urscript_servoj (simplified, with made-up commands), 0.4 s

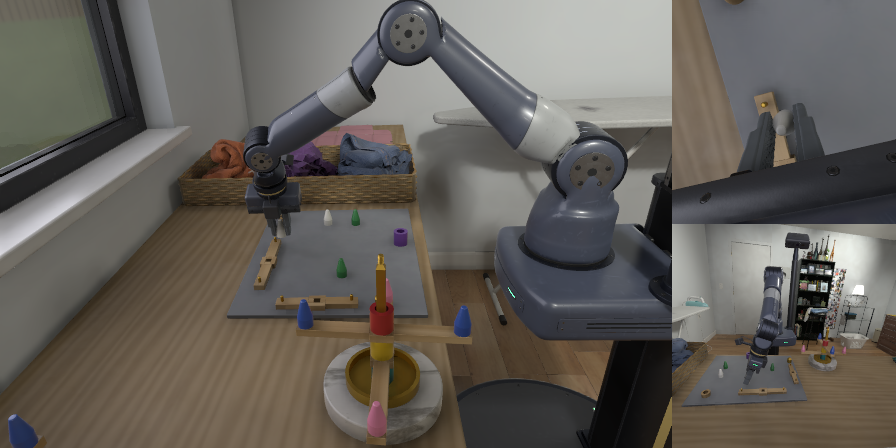R joints 7 58 62 -23 59 -85, 625 -140 63, 0 -34 -94, -100 -1 0, 20. Torso joints 479. Camera 422 775 524, 8 -89 -44, -100 -6 -5
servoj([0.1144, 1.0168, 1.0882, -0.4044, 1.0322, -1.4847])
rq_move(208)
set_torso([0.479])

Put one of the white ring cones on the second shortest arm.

servoj([0.1400, 1.0830, 0.9896, -0.4063, 1.0491, -1.5168])
rq_move(232)
